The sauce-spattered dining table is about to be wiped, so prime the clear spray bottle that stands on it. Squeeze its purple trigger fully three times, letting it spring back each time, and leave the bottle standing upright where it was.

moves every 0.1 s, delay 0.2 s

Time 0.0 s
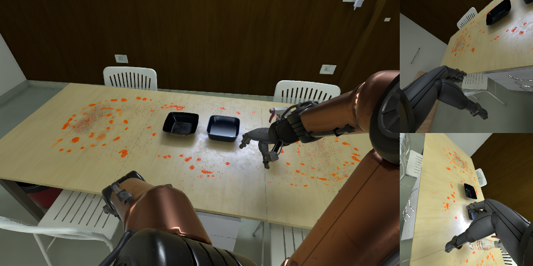C542 R539620360500600499444500583081t513490603i518589604m503590605r489590602e551526282 L453635332501600501557500418081t513510603i518411604m503411605r489410602e496544256

hold
Rm500499500
Ri498500500m500484499r500491501
Ri496500500m500463488r500464495
Ri496500500m501452468r502446473
Ri497500500m502463463r502455456
Rm502482472r502478459
Rr501496477
Rm500498494
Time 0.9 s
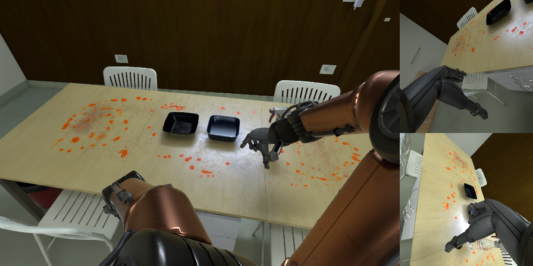C542 R539620360500600499444500583063t513490603i514589604m504541579r491538580e551526282 L453635332501600501557500418081t513510603i518411604m503411605r489410602e496544256

Rm500500496r500500497
R502500502501502502500m500500496
R505502504503504505500
R508504507504507508500m500500499
R511505510505510511500
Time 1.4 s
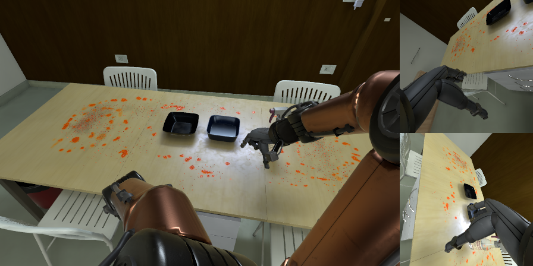C542 R540620361499600500444499583061t513489603i513589604m505536563r491534556e551526283 L453635332501600501557500418081t513510603i518411604m503411605r489410602e496544256

R513506511507512513500
R514506512507513513500
R514506512507513513500
R513506512507513513500
R513507511507513513500
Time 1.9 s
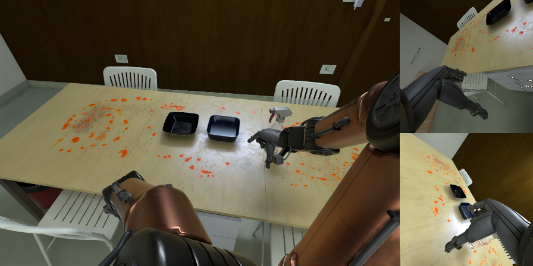C542 R545623366480597512462482591061t513489603i513589604m505536562r491534555e554528288 L453635332501600501557500418081t513510603i518411604m503411605r489410602e496544256

R513507511507512513500
R513506512507512513500
R513506512507512513500
R513507511507513513500
R513507511507513513500
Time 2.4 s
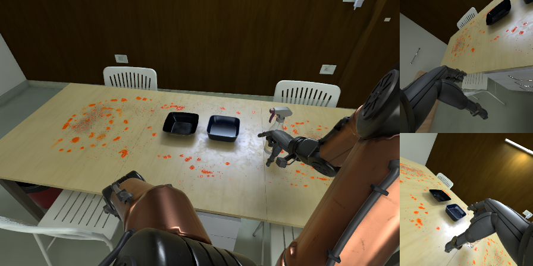C542 R551626373463588530491464593061t513489603i513589604m505536562r491534555e558533296 L453635332501600501557500418081t513510603i518411604m503411605r489410602e496544256

R512507511507512513500
R512507511507512513500
R512507511507513513500
R511507511507513513500
R511507512507512513500
